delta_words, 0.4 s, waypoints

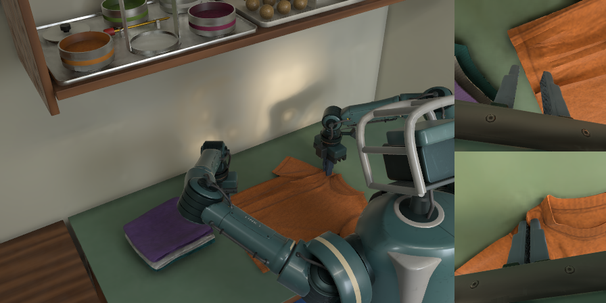R 291 1061 1312, 0 100 0, 49 0 -87, 3. L -60 1034 1124, 5 100 2, 100 -5 -7, 30. Base. Camera 1075, -2 59 80, 100 4 0

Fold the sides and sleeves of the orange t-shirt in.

R down 4 tipaway 0 close 3 L left 2 down 2 away 1 ccw 17 tipright 1 B500500500
